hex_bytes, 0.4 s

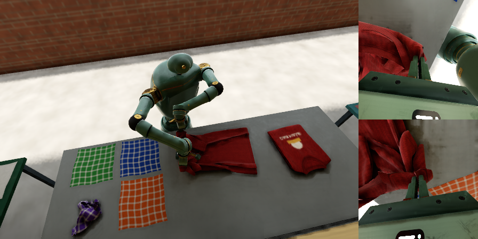R -14 1018 461, -1 100 -1, -8 -1 -100, 6. L -33 1015 710, 0 100 0, -24 0 97, 5. Base. Camera 1955, -3 78 62, 100 4 0

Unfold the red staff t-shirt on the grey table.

800800800800800800EFA800800800800800800F057A2746800
